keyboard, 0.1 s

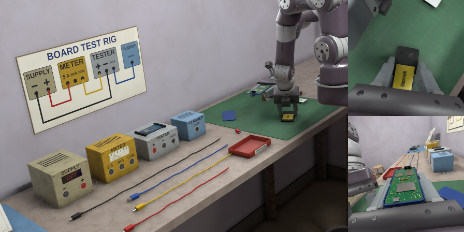R 276 586 1803, -58 0 -82, -82 0 58, 53. L 379 663 1763, 14 88 46, 95 0 -30, 48. Base. Camera 686, -4 33 94, 99 12 0

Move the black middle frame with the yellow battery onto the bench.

R> x10 L> z17
